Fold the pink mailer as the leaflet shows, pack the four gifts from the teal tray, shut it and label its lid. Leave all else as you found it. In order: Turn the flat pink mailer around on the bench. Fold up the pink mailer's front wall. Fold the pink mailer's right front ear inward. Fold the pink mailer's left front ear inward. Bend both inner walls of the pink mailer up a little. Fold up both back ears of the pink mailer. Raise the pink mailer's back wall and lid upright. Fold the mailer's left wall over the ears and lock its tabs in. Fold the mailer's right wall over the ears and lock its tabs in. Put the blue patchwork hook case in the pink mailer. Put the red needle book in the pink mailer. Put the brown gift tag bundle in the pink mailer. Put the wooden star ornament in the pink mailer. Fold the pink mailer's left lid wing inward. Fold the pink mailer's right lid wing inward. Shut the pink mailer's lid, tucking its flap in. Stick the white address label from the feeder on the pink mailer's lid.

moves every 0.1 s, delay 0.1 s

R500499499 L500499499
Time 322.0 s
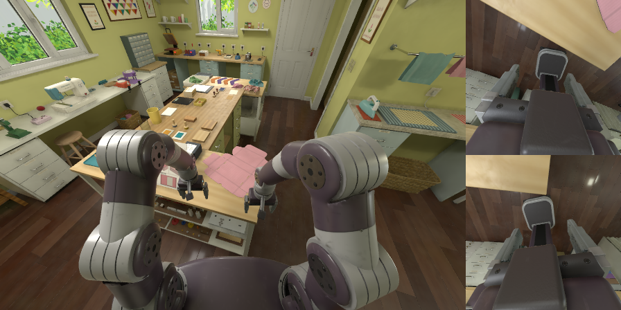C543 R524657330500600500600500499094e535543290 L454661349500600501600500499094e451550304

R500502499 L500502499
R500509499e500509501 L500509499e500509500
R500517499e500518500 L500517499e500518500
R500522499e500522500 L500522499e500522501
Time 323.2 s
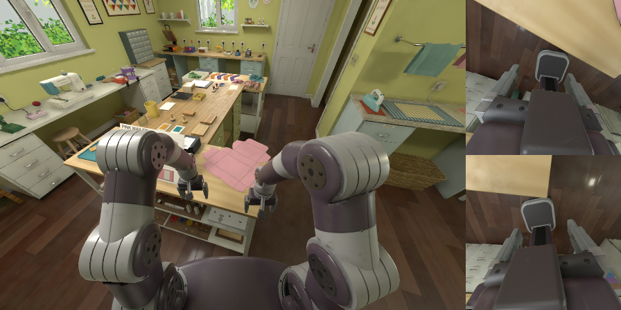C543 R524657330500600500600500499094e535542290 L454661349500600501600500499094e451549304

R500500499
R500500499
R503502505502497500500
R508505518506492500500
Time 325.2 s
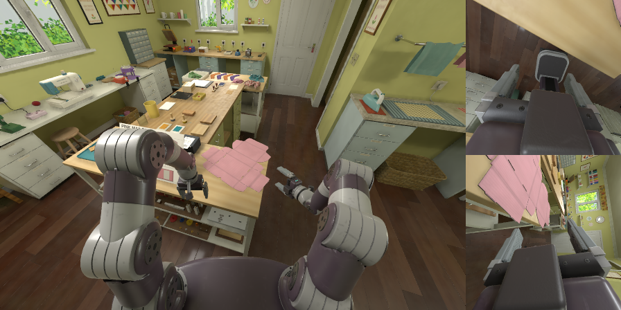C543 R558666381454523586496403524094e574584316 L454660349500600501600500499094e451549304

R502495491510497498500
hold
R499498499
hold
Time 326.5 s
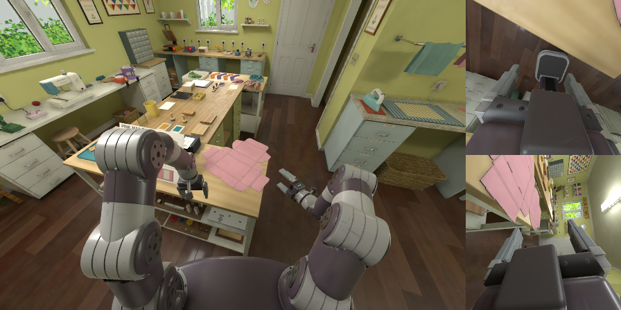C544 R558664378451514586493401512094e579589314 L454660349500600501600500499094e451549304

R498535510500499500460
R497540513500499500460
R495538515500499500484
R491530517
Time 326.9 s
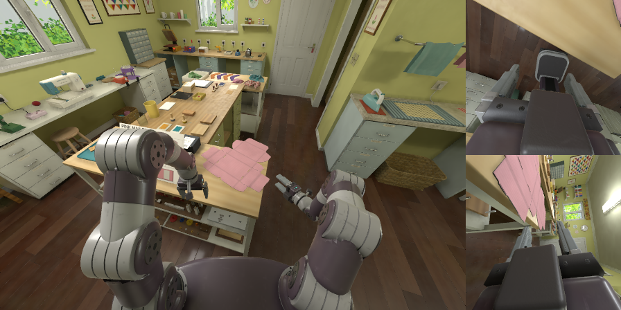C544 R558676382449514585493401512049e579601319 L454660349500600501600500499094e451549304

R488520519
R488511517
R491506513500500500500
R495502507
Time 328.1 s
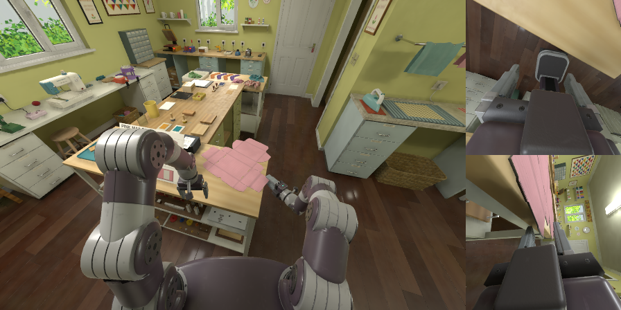C544 R549690395449514585493401512040e571616326 L454660349500600501600500499094e451549304

R500499498500500500460
hold
hold
hold
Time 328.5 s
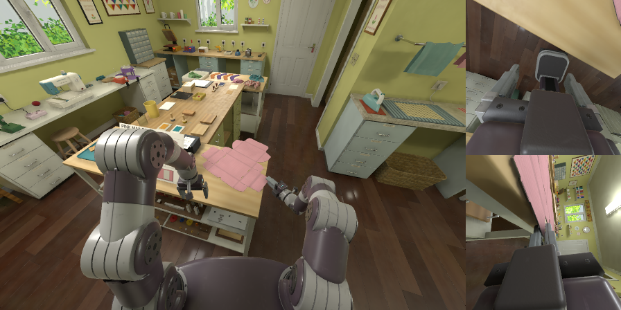C544 R549690395449513585493401511003e571616326 L454660349500600501600500499094e451549304

hold
R500501499
hold
hold
R503498497
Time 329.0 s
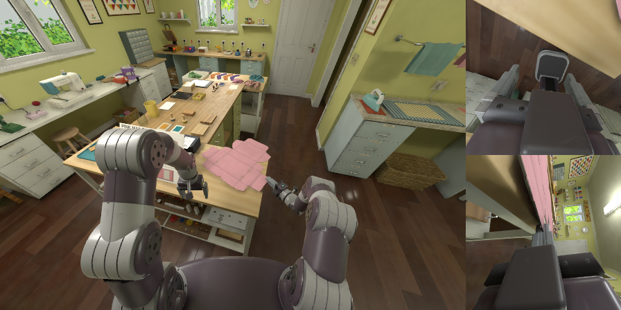C543 R549690395448512585494401510003e571616326 L454660349500600501600500499094e451549304

R508494494
R514488486
R518482479
R514482472
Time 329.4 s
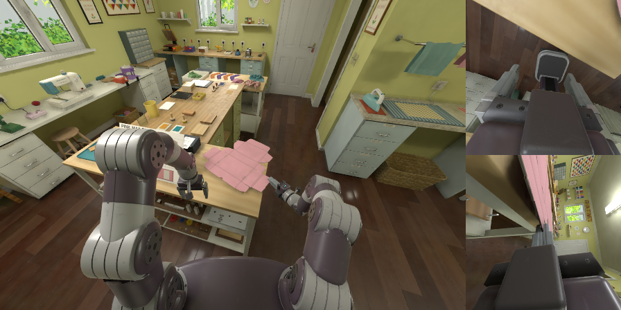C544 R552687391449514585493401512002e574612324 L454660349500600500600500499094e451549303

R506485467
R498488465
R494491464
R492493464
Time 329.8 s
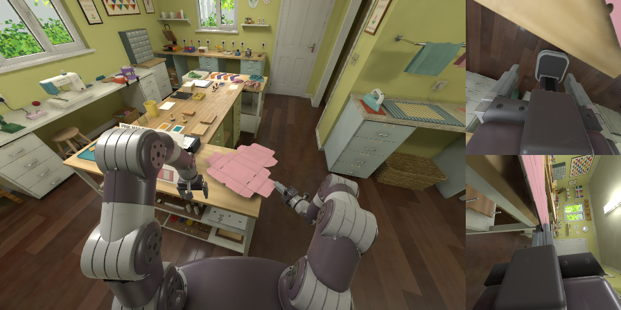C544 R556681378449514585493401512002e579604318 L454660349500600501600500499094e451549304

R491494465500499500500
R492494469
R494495476
R496497487
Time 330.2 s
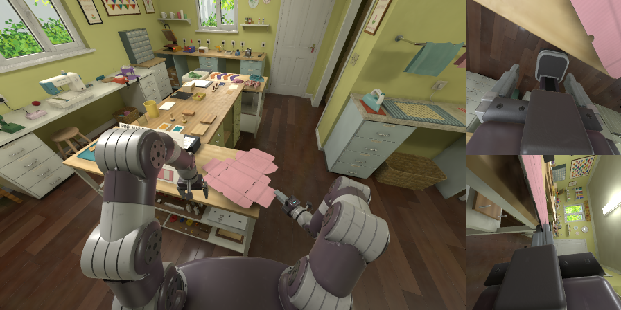C543 R552678363449515585492401512002e582601313 L454660349500600501600500499094e451549304

R498498495
hold
hold
R499498499503500498500
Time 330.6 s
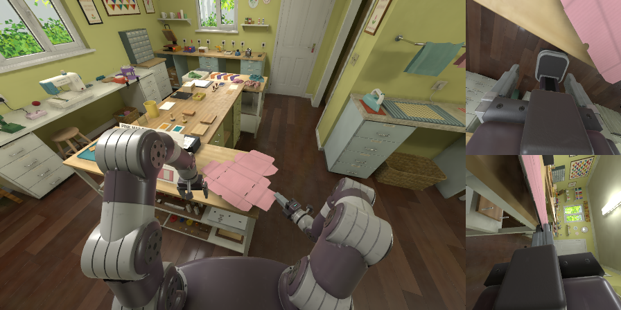C544 R552677360449514585493401512002e583600311 L454660349500600501600500499094e451549304

R500496499506500496500
R500496499504500497500
hold
hold
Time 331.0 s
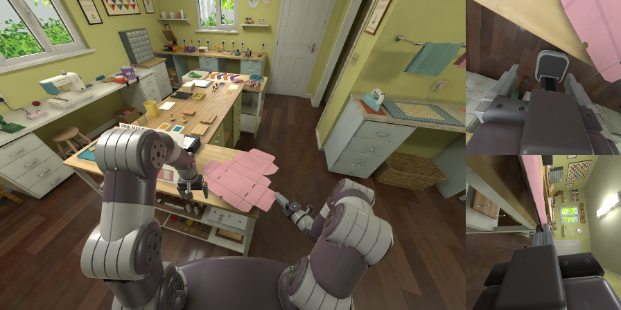C543 R552677360449512585489401507002e583601311 L454660349500600501600500499094e451549304

R499499499501500500500
hold
hold
hold
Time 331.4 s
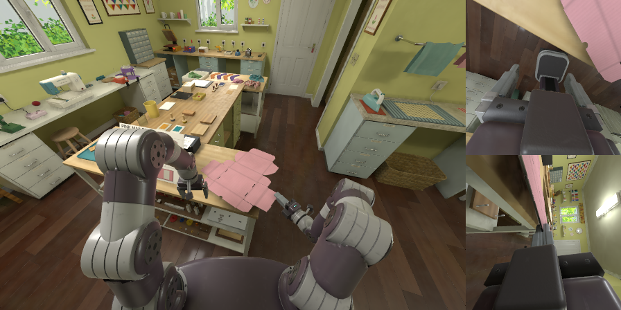C544 R552677360449511585489401507002e582601311 L454660349500600501600500499094e451549304

B500497503
B500492508
B501486513
B501480518
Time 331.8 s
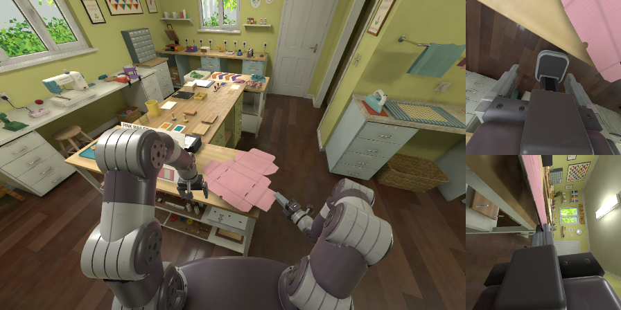C543 R552676360449512585489401507002e583601311 L454660349500600501600500499094e451549304

B502475524
B502470529
B502464533
B503459538
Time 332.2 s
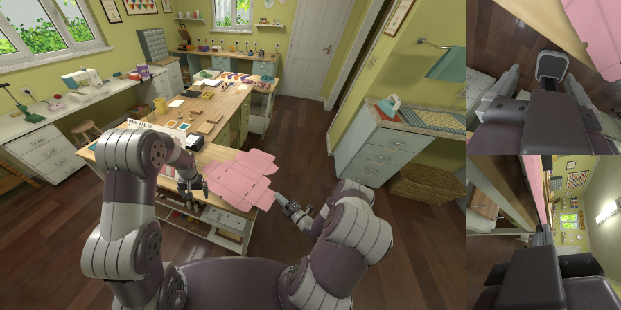C544 R552677360449512585489401507002e582601310 L454660349500600501600500499094e450549305

B504455543
B504451547
B505446550
B505443553
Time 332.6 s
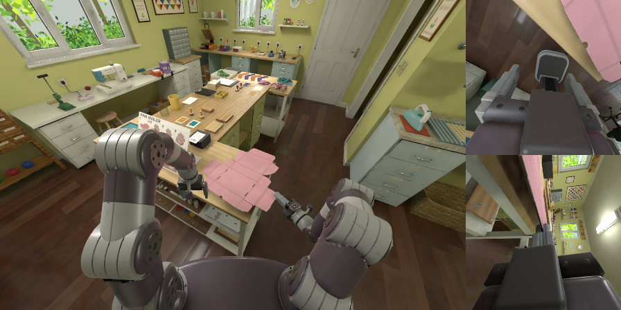C543 R552676360449511585489401507002e581601309 L454660349500600501600500499094e449549305

B505440557
B506437560
B507434562
B507431565
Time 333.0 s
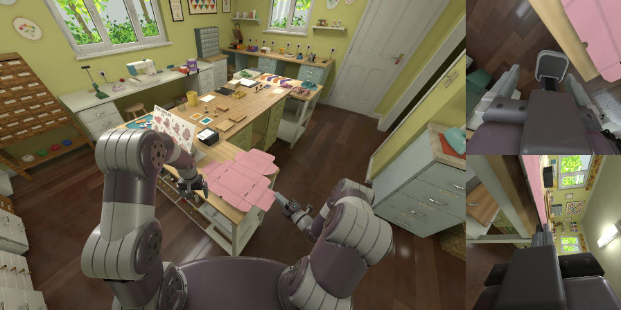C543 R552676360449511585489401507002e581601309 L454660349500600501600500499094e449549306

B507430566
B507429567
B507430566
B507427569
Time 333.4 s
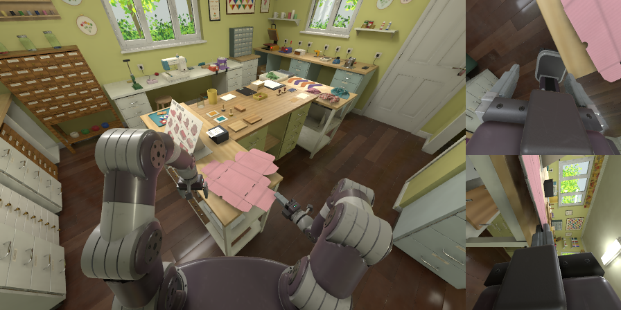C543 R551677360449511585489401507002e580601309 L454660349500600501600500499094e448549306

B507428568
B507429567
B507431565
R499499500 B507432564
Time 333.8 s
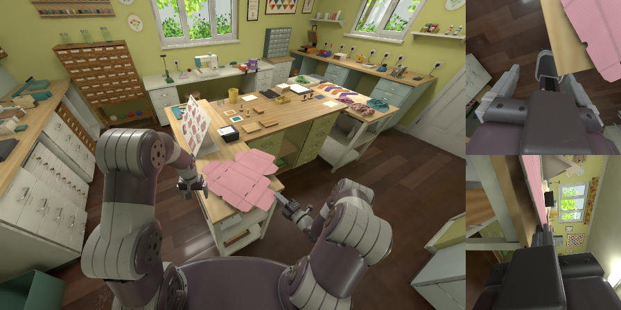C543 R551677360449511585489401507002e580601309 L454660349500600501600500499094e448549306

B507433563
B506437560
B506439557
B506442555
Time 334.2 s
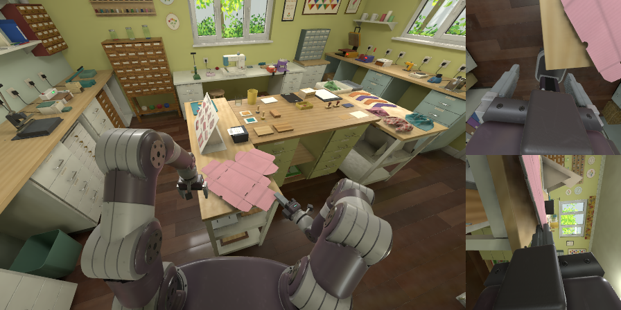C543 R551677360449511585489401507002e580601309 L454660349500600501600500499094e448549305

B505447551
B504451547
B503454543
B503458539
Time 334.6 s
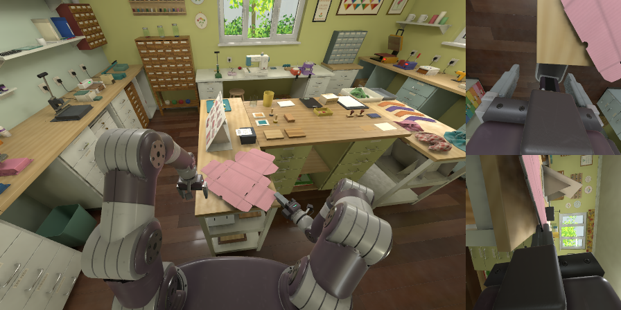C543 R551677360449511585489401507002e580601310 L453660349500600501600500499094e449549305

B503463534
B502469529
B502474524
B501479520
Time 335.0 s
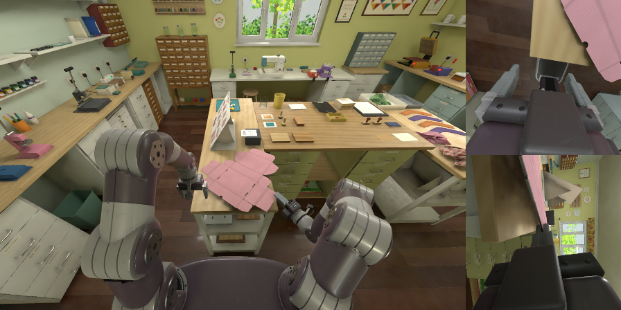C544 R551677360449511585489401507002e580601310 L453660349500600501600500499094e449549304

B501486514
B500491509
hold
hold
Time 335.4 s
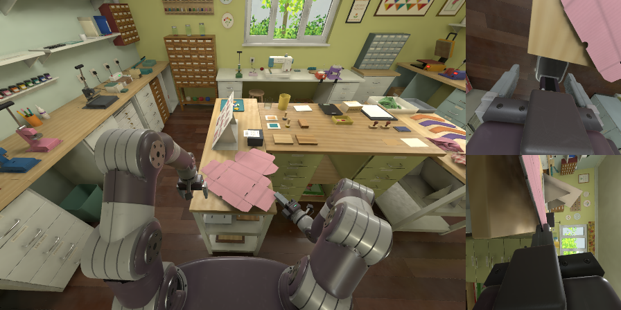C544 R551677360449511585489401507002e582601311 L453660349500600501600500499094e450549304

hold
hold
hold
R501499498500498500500
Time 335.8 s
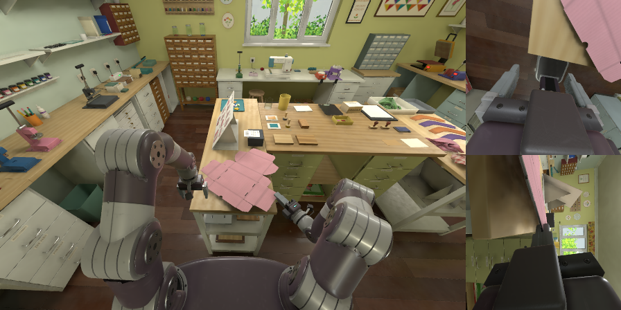C544 R552677360449511585489401507002e583601311 L454660349500600501600500499094e451549304

R503499497500495500500
R505499499501492500500
R506499502501490500500
R507500506500488500500
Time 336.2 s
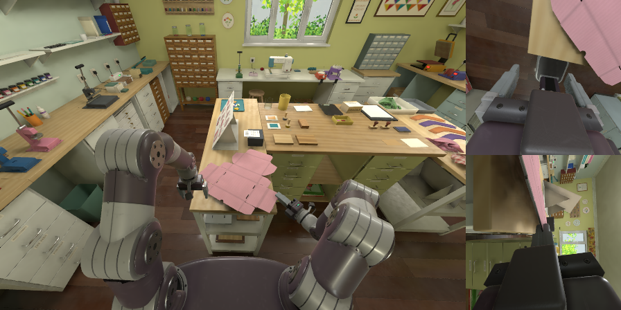C543 R553677360441511580489401505002e585601310 L454660349500600501600500499094e451549304

R507501511500486500500
R505504517500486499500
R503506523500486499500
R501507528501485500500
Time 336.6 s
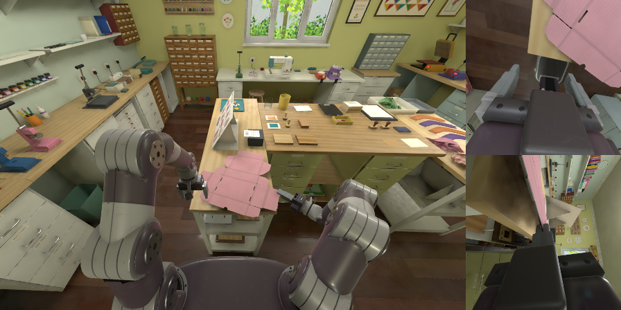C543 R556678366424511564488401503002e588604313 L454660349500600501600500499094e451549304

R499508531501485500500
R497508530501487499500
R496507526501489499500
R496504519501492500500
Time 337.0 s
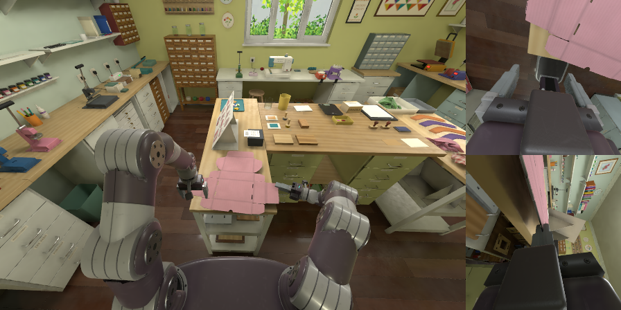C544 R556683379411512543487401500002e586617321 L454660349500600501600500499094e451549304

R496502512501495500500
R498499505501498500500
R499498501
hold
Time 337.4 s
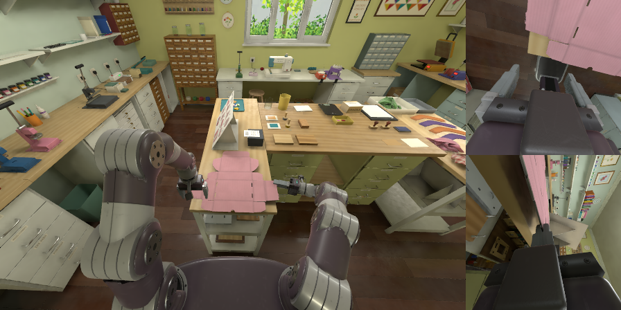C544 R555684383408512536487401498002e584625324 L454660349500600501600500499094e451549303

hold
R501502497500499500500
R503505496500498500500
R502510497501498500500
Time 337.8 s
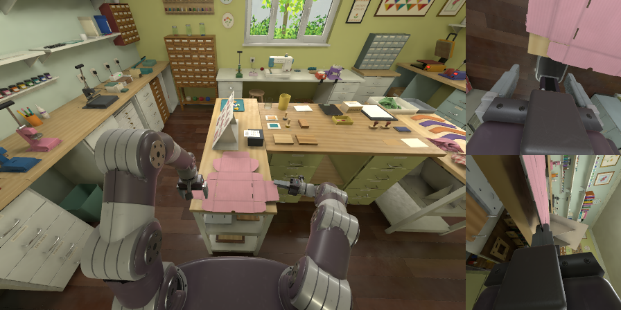C544 R556685383407512535487401499002e584626324 L454660349500600501600500499094e451549304

R500514498501499500528
R499509499
R499502499
hold
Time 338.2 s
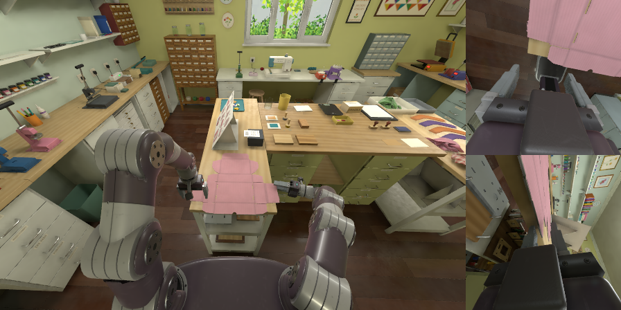C544 R556689383407511534487401498030e584633323 L454660349500600501600500499094e451549304

R502499498500500500530
R513499494
R525496490
R527483486
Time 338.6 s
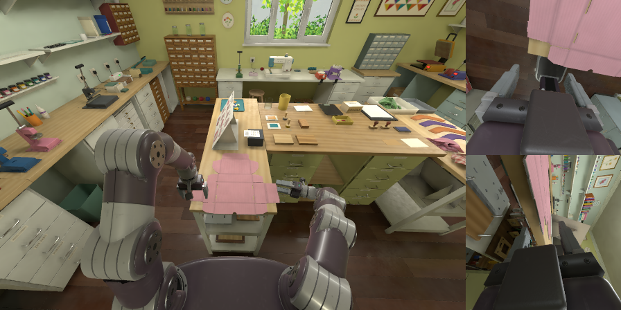C544 R560689381407511534487401498060e586634322 L454660349500600501600500499094e451549304

R523469482
R512460479
R501456476
R496454475
